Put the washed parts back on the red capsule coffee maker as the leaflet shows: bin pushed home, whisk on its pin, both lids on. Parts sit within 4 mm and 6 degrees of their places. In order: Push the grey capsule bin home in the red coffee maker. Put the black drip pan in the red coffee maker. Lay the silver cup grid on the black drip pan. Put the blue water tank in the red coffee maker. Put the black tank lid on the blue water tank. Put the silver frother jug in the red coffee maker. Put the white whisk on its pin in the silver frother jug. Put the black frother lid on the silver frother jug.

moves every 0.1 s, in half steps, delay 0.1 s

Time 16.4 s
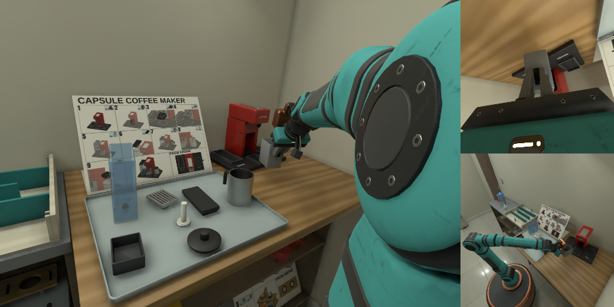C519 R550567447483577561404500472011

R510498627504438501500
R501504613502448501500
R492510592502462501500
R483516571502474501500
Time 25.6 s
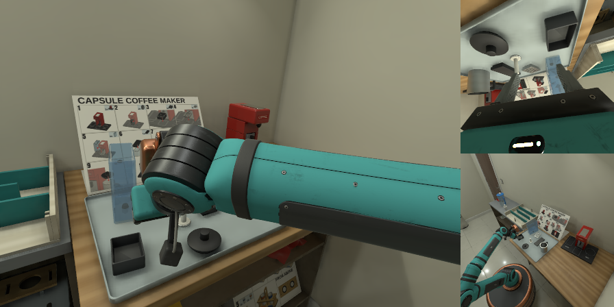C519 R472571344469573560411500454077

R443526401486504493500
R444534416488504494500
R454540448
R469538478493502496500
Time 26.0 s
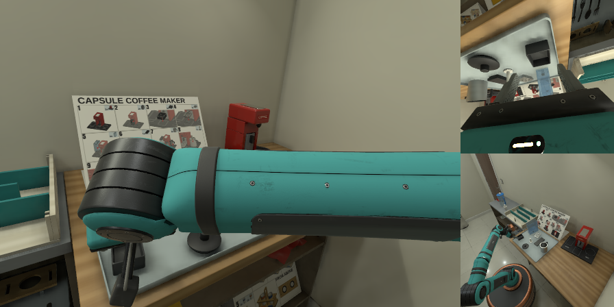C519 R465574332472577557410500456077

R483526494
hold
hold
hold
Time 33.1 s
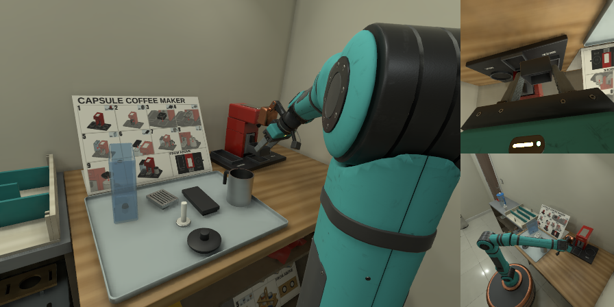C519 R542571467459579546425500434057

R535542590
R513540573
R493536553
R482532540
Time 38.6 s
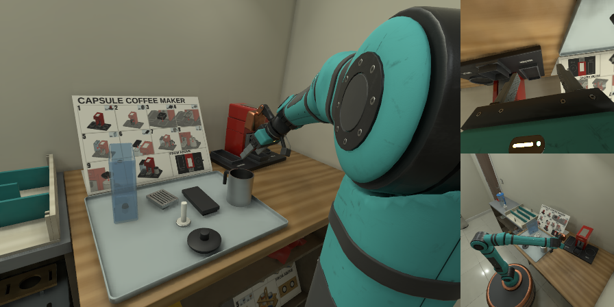C519 R525571448456578544429500429075

R409484385499494501500
R407484384499494501500
R406486385499494501500
R405488386500494500500
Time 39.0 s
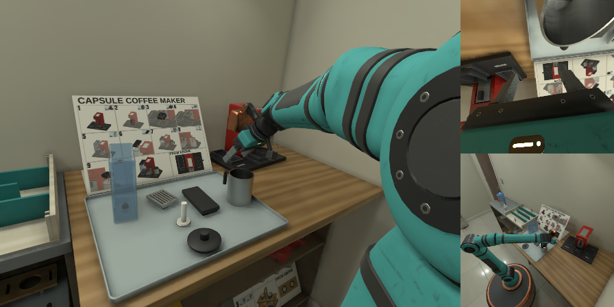C519 R508569428455578543432500427079

R406492385500494500500
R407496387500494500500
R406504388499494501500
R405512389499494501505
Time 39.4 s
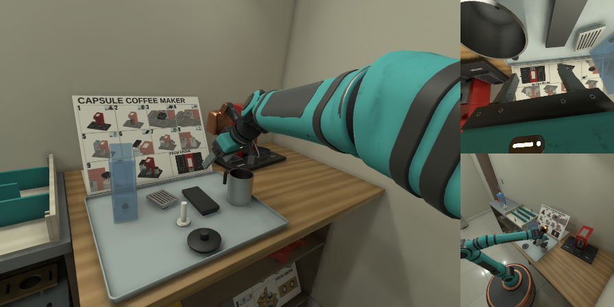C519 R493568410454579541434501425079

R406526394499494501500
R406538396498494501500
R411548405498494501500
R417554418498494501500
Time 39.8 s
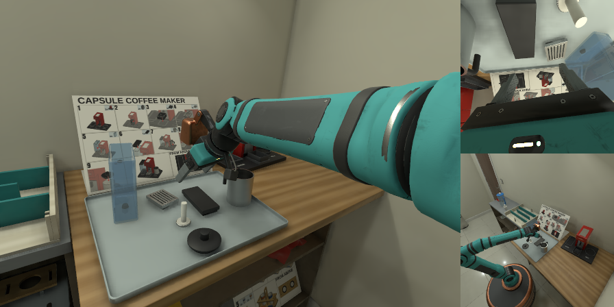C519 R478573394453579540436500423084

R432552447
R451546475500496500503
R469532494
R484516500501498502495
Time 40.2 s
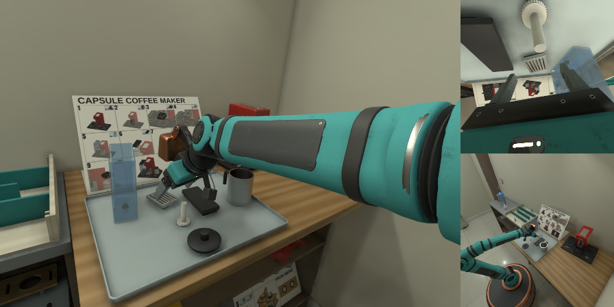C519 R470581388452579539437500422087

hold
hold
hold
hold
hold
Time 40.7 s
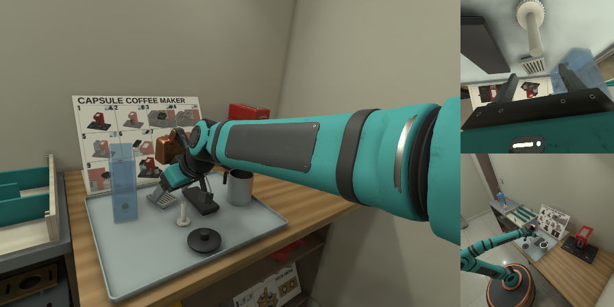C519 R468582388452578539438500422082

hold
hold
hold
R503500500
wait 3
R493518508
R486536514497498500500
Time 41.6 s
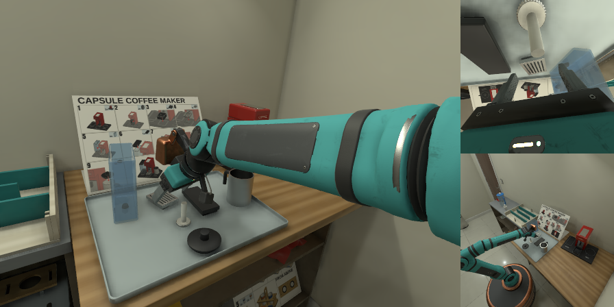C519 R469582388452578539438500422082

R478548520
R476548521
R483532514
hold
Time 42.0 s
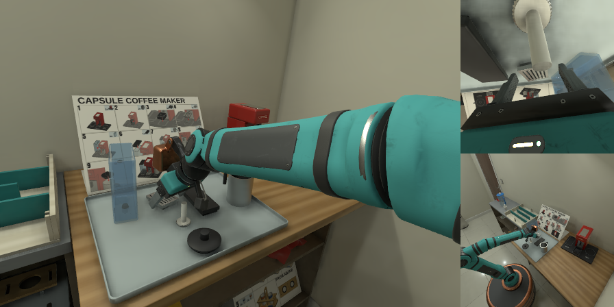C519 R465589392452579537438499421082

hold
hold
hold
R500500500500500500460
R502498499500500500460
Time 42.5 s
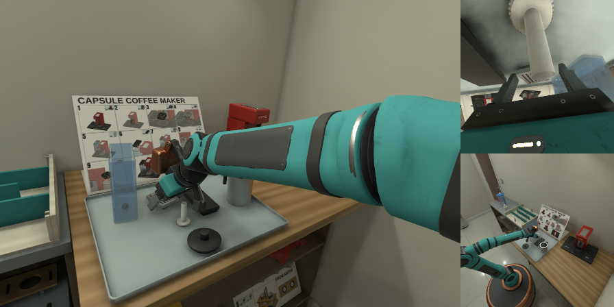C519 R464591392451579537438499421082

R502498499500500500460
R502498499500500500460
R502498499500500500490
R502498499500500500490
R502498499500500500490
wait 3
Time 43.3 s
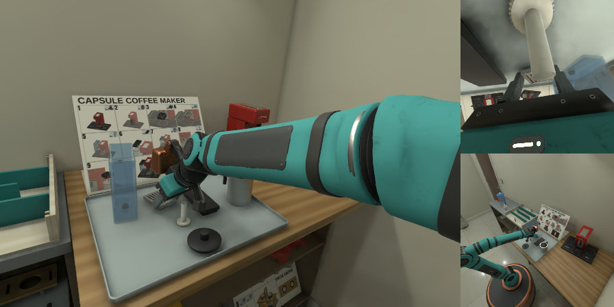C519 R464591392452579537438499421057

hold
R502478499
R504460502
R517444515
R533440533503502500500
R557446557
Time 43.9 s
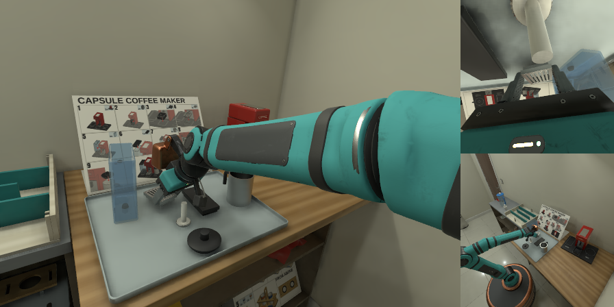C519 R465587393452579537439499421057

R577454579500504500500
R591462593500506500500
R600466600
R603474602502506499500
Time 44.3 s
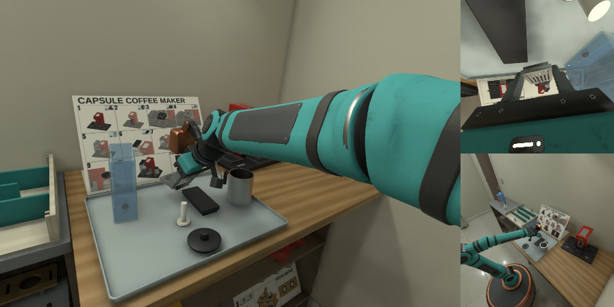C519 R475579403452579538437499422057

R605478603502506499500
R607482604502508499500
R607486606502508499500
R607488606
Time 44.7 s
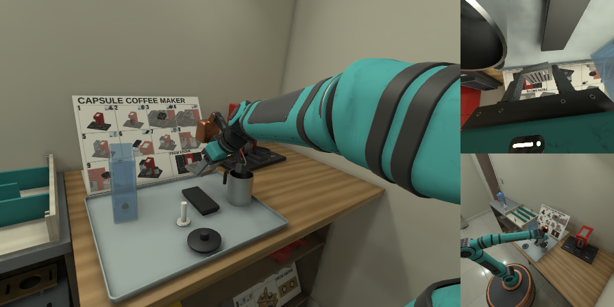C519 R491576420453579539435499424057

R608492605502506499500
R606494604500506500500
R606494603500508500500
R606494604
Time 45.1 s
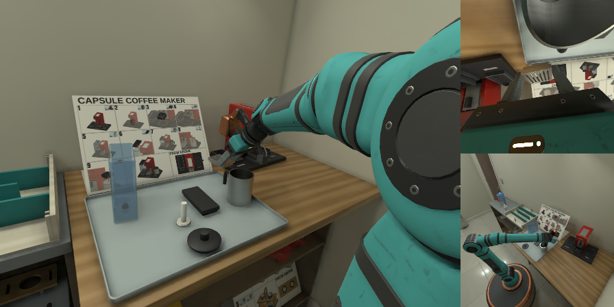C519 R508574436454579541433500426057

R607494603501508499500
R606494603
R605494604501506499500
R605494604501506499500
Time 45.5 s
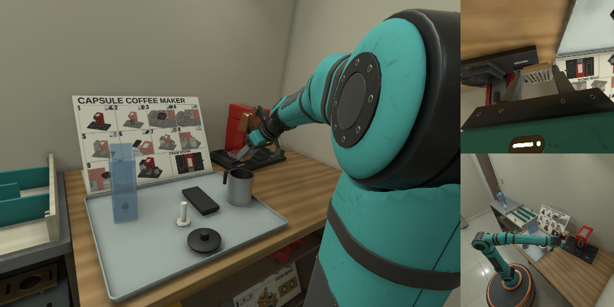C519 R524573453456579542430499428057

R603496604501506499500
R599496599501506499500
R590498594500506500500
R555508578
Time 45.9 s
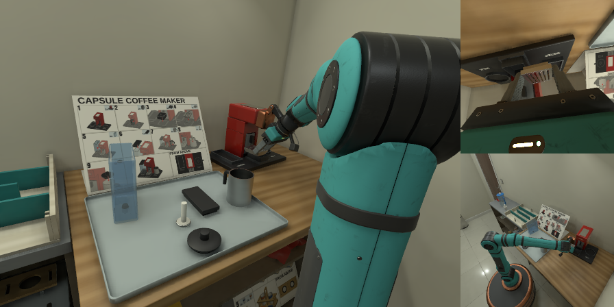C519 R542573472458579544428500431057

R516520562
R487524546
R476524535
R481516520
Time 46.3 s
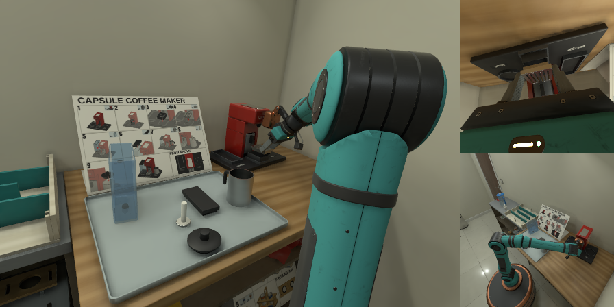C519 R546576481458579544427499432057

hold
R496500502
hold
hold
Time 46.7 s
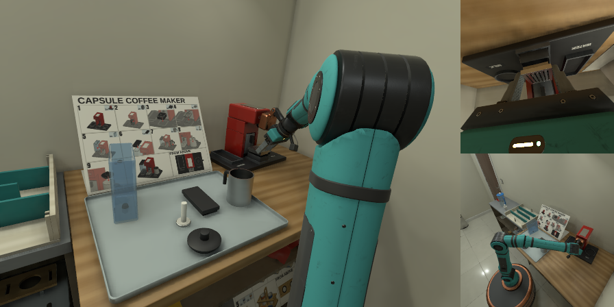C519 R544578484458579544427500432057

hold
hold
hold
hold
R498496496
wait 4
R501496496
R501498496501502501500
R503498494
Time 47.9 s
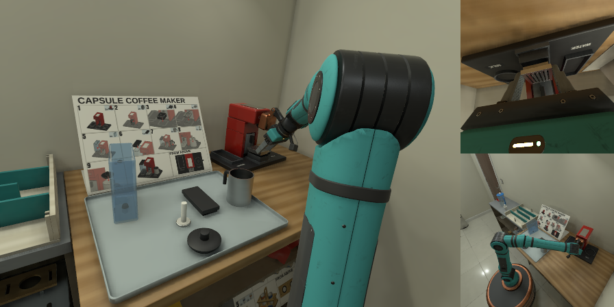C519 R543578484458579544427499432057

R503502494
R503504494501502501500
R501506496
R501508496
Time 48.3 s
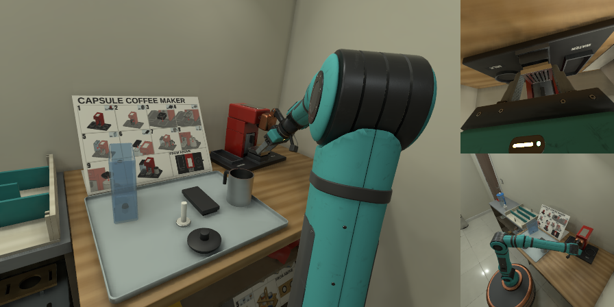C519 R544579483458579545426499433057

R500510497
R500510497
R500510497
R500506497
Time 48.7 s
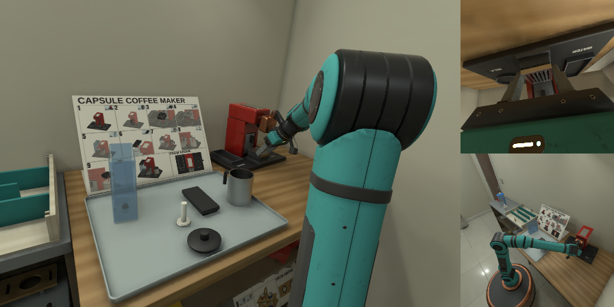C519 R544581483458579546426499433057

hold
hold
R500502497499500499514
R500502497499500499513
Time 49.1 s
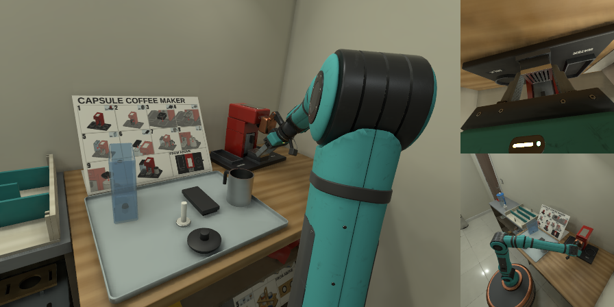C519 R544581483458578546426500433057

hold
hold
hold
hold
R508482488
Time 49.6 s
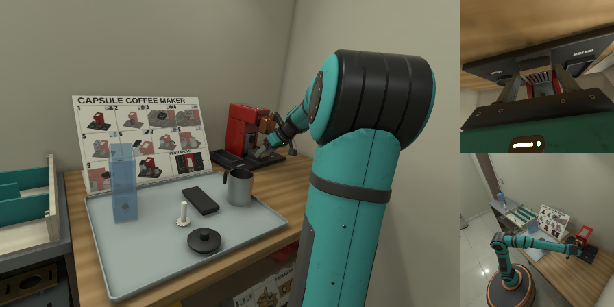C519 R544582483459579545426500433070

R517468478
R528452466
R526444456
R496446442497502497500
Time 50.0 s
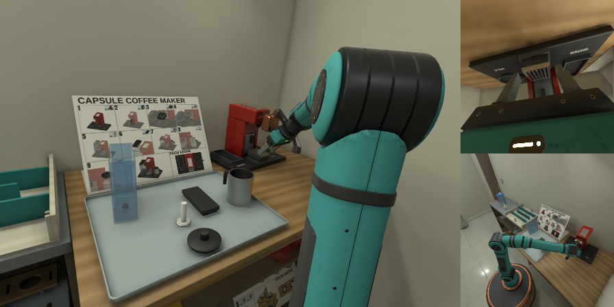C519 R547577479459579545426500433070

R458452427494506495504
R423456415493508493500
R405460408491508492500
R398460404491508492500
